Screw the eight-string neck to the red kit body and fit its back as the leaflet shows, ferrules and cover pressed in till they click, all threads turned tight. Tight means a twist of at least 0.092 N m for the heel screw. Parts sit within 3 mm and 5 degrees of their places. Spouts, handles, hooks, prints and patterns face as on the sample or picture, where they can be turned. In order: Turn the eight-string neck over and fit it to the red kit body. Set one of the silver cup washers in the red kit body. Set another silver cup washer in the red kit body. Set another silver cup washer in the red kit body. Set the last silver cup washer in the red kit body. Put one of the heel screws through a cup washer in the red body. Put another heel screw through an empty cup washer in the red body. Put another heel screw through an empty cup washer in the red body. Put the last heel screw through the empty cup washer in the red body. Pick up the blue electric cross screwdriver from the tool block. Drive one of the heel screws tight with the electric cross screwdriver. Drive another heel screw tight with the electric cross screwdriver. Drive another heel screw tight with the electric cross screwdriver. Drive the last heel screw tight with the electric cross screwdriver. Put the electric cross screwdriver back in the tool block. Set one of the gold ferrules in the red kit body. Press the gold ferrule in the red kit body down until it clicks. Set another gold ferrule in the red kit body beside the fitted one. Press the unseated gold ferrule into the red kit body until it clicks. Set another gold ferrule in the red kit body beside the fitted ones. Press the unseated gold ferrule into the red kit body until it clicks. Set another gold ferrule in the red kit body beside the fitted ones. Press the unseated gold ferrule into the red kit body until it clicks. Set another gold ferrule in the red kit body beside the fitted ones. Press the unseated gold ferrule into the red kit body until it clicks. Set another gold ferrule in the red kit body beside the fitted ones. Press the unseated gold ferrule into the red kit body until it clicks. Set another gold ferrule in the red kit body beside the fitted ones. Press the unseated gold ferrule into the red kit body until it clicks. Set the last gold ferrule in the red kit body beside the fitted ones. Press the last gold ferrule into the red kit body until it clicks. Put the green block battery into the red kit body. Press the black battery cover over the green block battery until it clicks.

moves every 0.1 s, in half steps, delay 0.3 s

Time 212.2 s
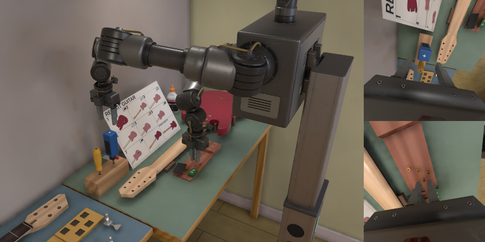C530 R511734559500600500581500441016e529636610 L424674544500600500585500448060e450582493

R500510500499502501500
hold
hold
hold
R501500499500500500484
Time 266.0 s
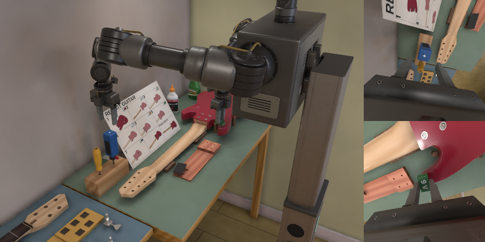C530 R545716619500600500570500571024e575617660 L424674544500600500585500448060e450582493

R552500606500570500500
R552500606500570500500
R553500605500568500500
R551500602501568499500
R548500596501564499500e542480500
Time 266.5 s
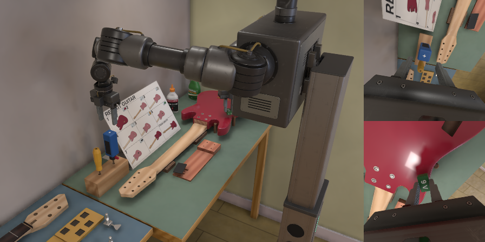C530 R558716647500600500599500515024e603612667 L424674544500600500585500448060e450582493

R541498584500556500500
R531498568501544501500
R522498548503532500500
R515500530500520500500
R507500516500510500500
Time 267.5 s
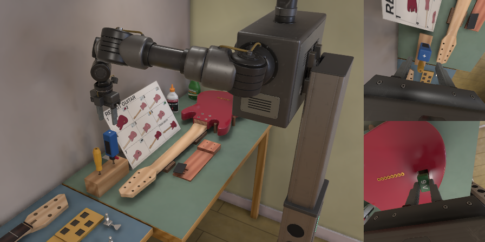C530 R573716678500600500585500448024e619607667 L424674544500600500585500448060e450582493

hold
R500506500
R500514503
R501522501
R501524501
R500520500
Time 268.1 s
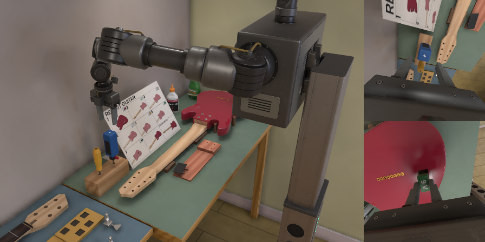C530 R573717678500600500585500448024e619607667 L424674544500600500585500448060e450582493

R500516500
R500512500
R500512500
R499510499
hold
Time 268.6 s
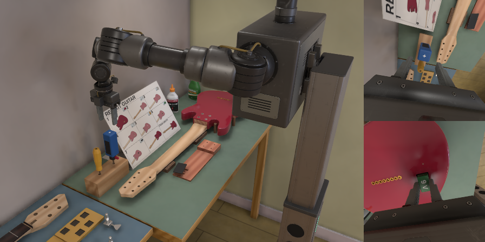C530 R574722678500600500585500448024e617610666 L424674544500600500585500448060e450582493

R501502499
hold
hold
hold
hold
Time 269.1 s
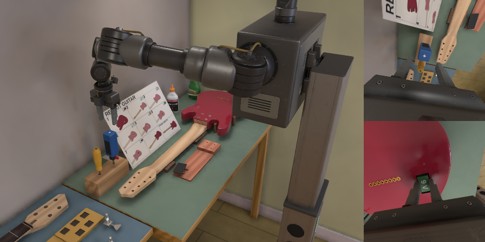C530 R573724678500600500585500448024e616611666 L424674544500600500585500448060e450582493

R500500500500500500510
R500500500500500500506
hold
hold
hold
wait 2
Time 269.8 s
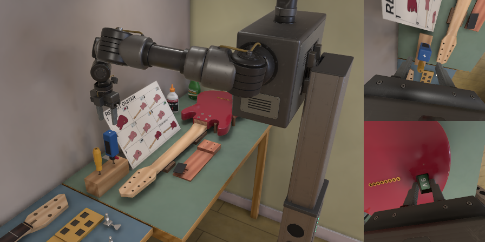C530 R574724678500600500585500448030e616611666 L424674544500600500585500448060e450582493

hold
R500494500
R499490499
R496484496
R492482486
R482478470
R470480453500498500522
R458484435500496500500
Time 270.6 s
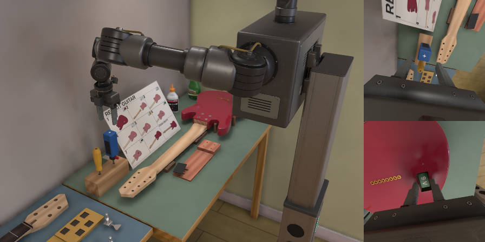C530 R573721677500600500585500448030e617610666 L424674544500600500585500448060e450582493

R451488416499496499500
R440494402499494499500e442512501
R431498391500494500500e425518498
R430500387500494500500e415524494
R430500384500494500500e405530487
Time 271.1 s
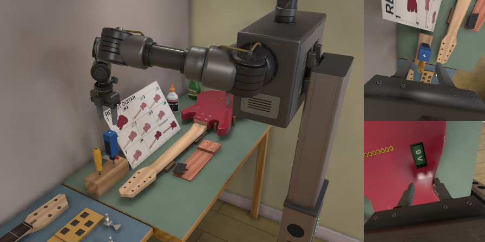C530 R563717662500600500587500450052e613611667 L424674544500600500585500448060e450582493

R431500388500494500500e398530480
R431500388
R430500387499494499500
R430498387499494499500
R431498388500494500500
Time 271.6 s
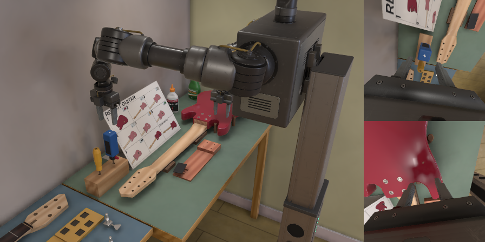C530 R545717632500600501589500455052e591617664 L424674544500600500585500448060e450582493

R431500388500494500500e386520436
R431500385500494500500e377504425
R431498388500494500500e382494418
R430498387500494500500e389492408
R431500388500494500500e397488402
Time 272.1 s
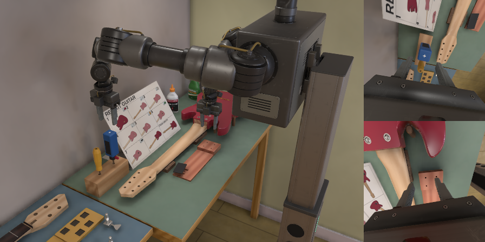C530 R527717603500600500591500459052e561625651 L424674544500600500585500448060e450582493

R431506388e410496395
R434512394499496501500e430508395
R440522399499494501500
R444530409500494500500
R455534426500496500500
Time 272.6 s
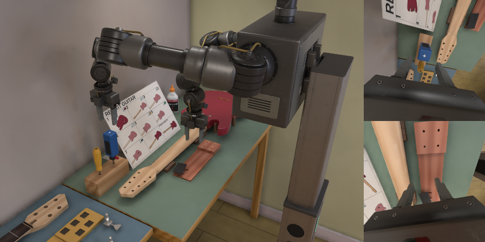C530 R508718574500600500593500463052e533623626 L424674544500600500585500448060e450582493

R465534442499496501500
R476528462
R485520476500498503500
R493510490
hold
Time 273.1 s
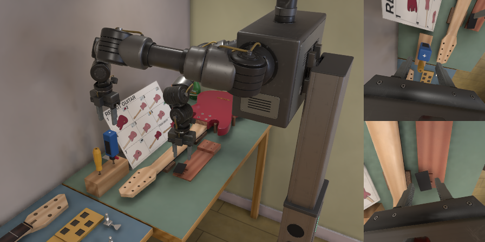C530 R496726554501600500595499468052e523629602 L424674544500600500585500448060e450582493

R500500500500500500500
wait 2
R500506500
R500514500
R499524499
R499530499
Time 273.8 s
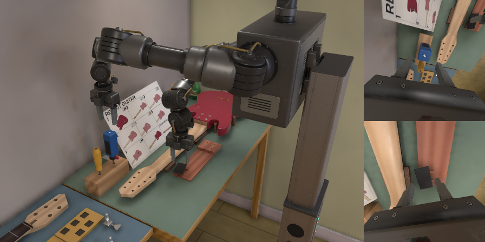C530 R495728552500600500595500468052e522630598 L424674544500600500585500448060e450582493

R499530499500498500500
R500526500
R500518500
R500510500
R500504500
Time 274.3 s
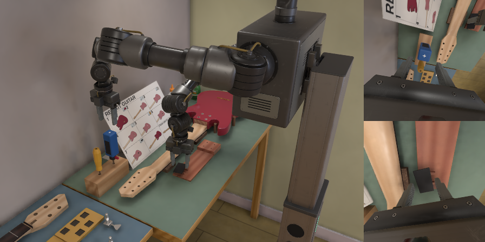C530 R494734551500600500595500469052e523634595 L424674544500600500585500448060e450582493

hold
R500500500500500500460
R500500500500500500460
R501500499500500500460
R501500499500500500460
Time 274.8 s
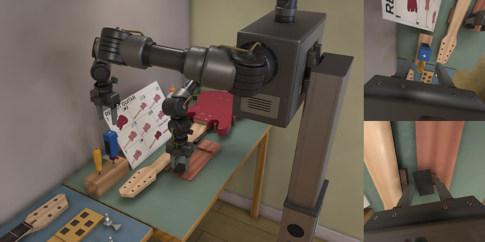C530 R494737551500600500595500469052e524635594 L424674544500600500585500448060e450582493

R500500500500500500490
R500500500500500500490
R500500500500500500490
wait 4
R501494501
R501486501
R503472506
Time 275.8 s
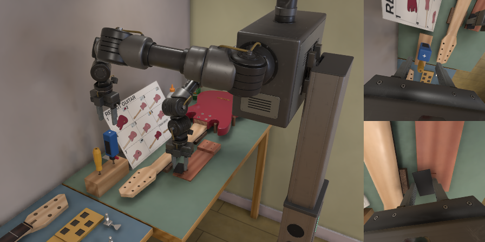C530 R494737551500600500595500469040e524636594 L424674544500600500585500448060e450582493

R507462510
R514448523500502500500
R524444535500504500500
R535446558
R546454575500504497500
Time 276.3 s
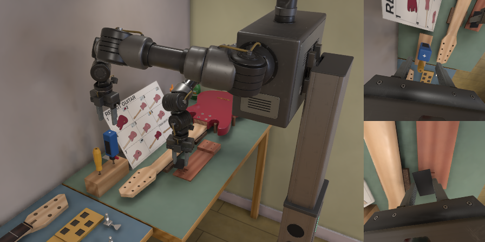C530 R495731553500600500595500469040e523633597 L424674544500600500585500448060e450582493

R558464592499506499500
R565478602500506500500
R569490609500506500500
R569496609500506497500e575484601
R572500612501506499500e583482598
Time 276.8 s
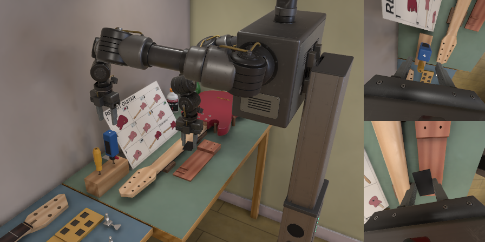C530 R507719571499600500594500465040e529626618 L424674544500600500585500448060e450582493

R569500609500504500500e592482589
R572500612500506500500e603482587
R570500613500506500500e607476580
R570502611500506500500
R569500612500506500500
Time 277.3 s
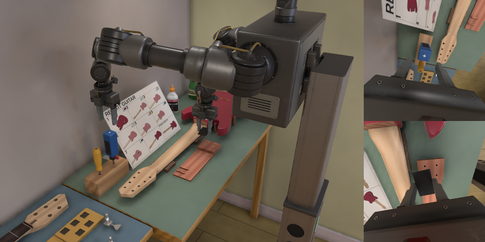C530 R524718600500600500592500460040e549622644 L424674544500600500585500448060e450582493

R570500611500506500500
R572498612500506500500
R569500609500506500500
R569500612501506499500e599470523
R569500612501506499500e590472514
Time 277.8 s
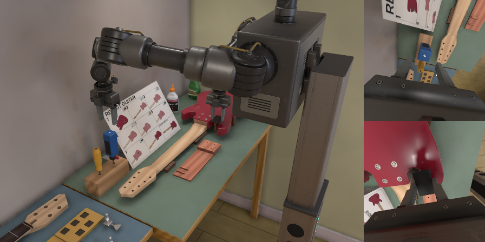C530 R543718629500600500589500455040e579616662 L424674544500600500585500448060e450582493

R569498612500506500500e585474509
R567500608501506501500e575476505
R562500599501504501500
R552498584500504500500
R542500568501504499500
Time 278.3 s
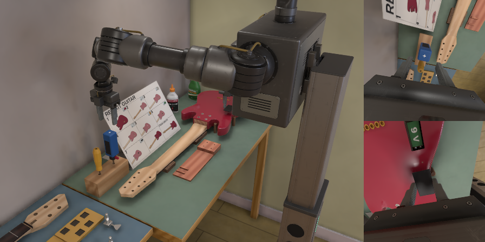C530 R561718658500600499587500451040e605609667 L424674544500600500585500448060e450582493

R530500547
R518498530
R508498514
hold
R500500500
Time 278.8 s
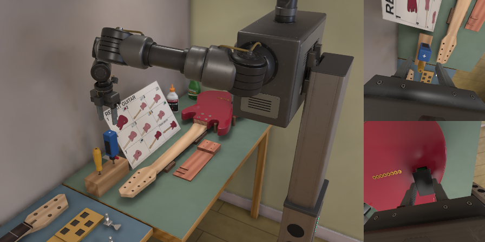C530 R573718676500600500585500448040e616606667 L424674544500600500585500448060e450582493

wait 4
R500500497
hold
hold
hold
R500504500
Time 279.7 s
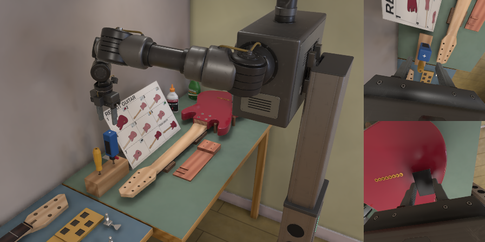C530 R573718677500600500585500448040e617606667 L424674544500600500585500448060e450582493

R499512501
R499518501
R500518500
R500514500
R500510500
R500506500
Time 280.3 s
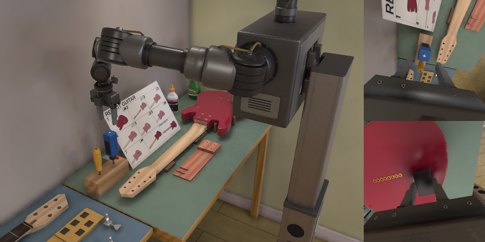C530 R573720677500600500585500448040e616607667 L424674544500600500585500448060e450582493

R501506499
R501512499
R500516500
R500522500
R500528500500500500500
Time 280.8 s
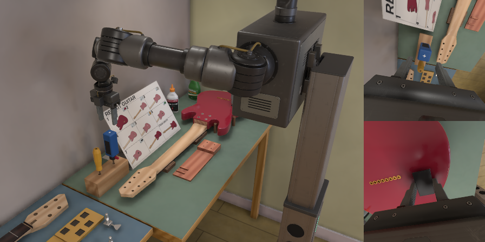C530 R573723677500600500585500448040e614609667 L424674544500600500585500448060e450582493

R500532500
R500536500
R500538500
hold
hold
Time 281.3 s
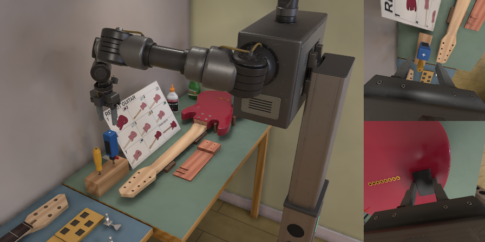C530 R573724678500600500585500448040e613610667 L424673543500600501585501448060e450582493

R500528500
R500518500
R500506500
R500498500499500501515
R499496499
hold
R500498497500500500500
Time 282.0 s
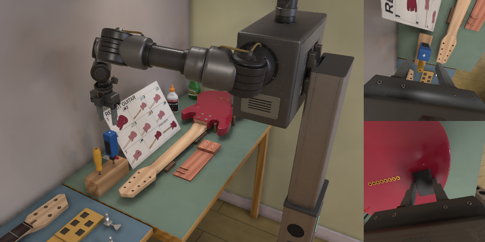C530 R573724678500600500585500448040e614610667 L424674544500600500585500448060e450582493

hold
hold
hold
hold
R500492500500500500504
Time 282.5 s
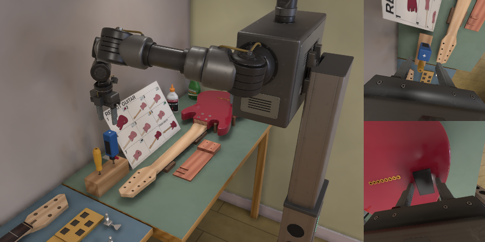C530 R573723677500600500585500448055e615609667 L424673544500600500585500448060e450582493

R500482500
R500466500
R500456500
R501442499e520464503
R500434500
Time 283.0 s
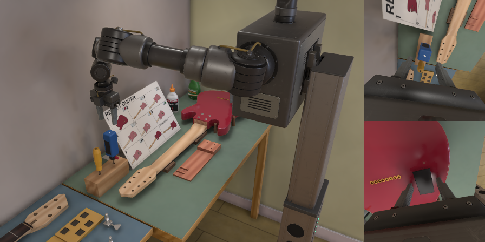C530 R573722678500600500585500448059e615608667 L424674544500600500585500448060e450582493

R500438500
R501448499
R501464499
R499476501
R500490500
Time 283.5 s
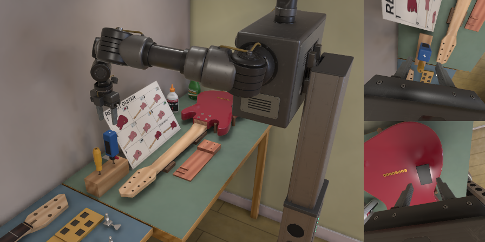C530 R573707678499600500585501448059e621601667 L424674544500600500585500448060e450582493

hold
hold
hold
hold
hold
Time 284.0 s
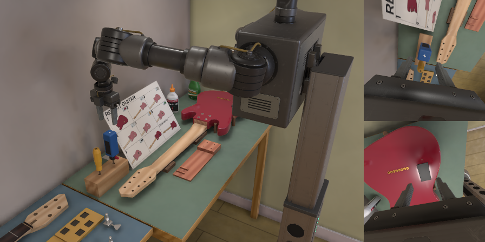C530 R573701678500600500585500448059e623599667 L424674544500600500585500448060e450582493

hold
hold
hold
hold
hold
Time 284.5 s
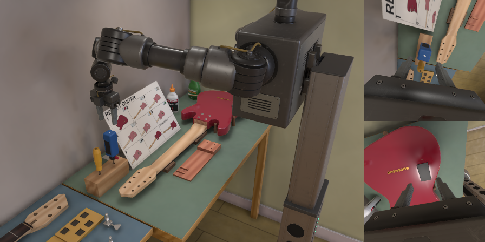C530 R573701677500600500585500448059e623599667 L424674544500600500585500448060e450582493

R500498500
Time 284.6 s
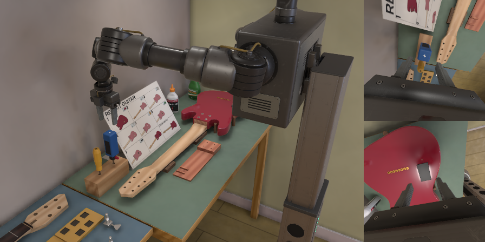C530 R573701677500600500585500448059e623599667 L424674544500600500585500448060e450582493

done
